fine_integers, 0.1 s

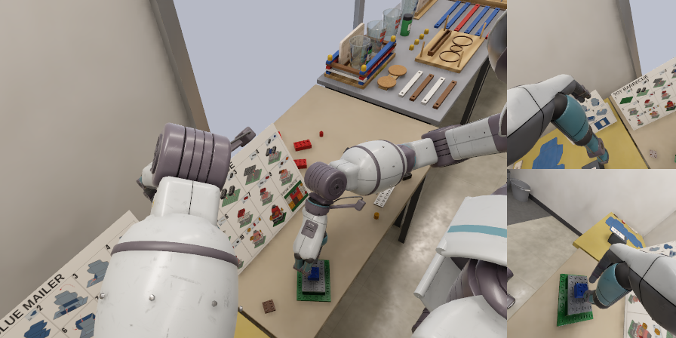R 400 107 88, 0 5 -100, -12 99 5, 8, tips 22 39 153, 23 80 155, 8 54 93. L 520 328 506, 0 0 -100, -100 0 0, 119, tips 22 14 152, 30 -130 154, 6 -130 154. Base. Camera 110 517 1052, 50 -46 -74, -76 -64 -12
40026,10690,8799,-1823,31347,745,788,2167,3875,15323,2326,8000,15504,807,5405,9272,52040,32828,50566,-22164,22198,-18,11900,2151,1353,15194,2991,-12969,15357,582,-13018,15446,0,0,0

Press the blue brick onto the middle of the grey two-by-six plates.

39984,10633,8641,-1821,31384,804,201,2167,4275,15323,2426,7400,15504,798,5416,9296,52037,32816,50562,-22164,22198,-15,11900,2151,1353,15194,2992,-12968,15357,582,-13018,15446,-6,-2,0
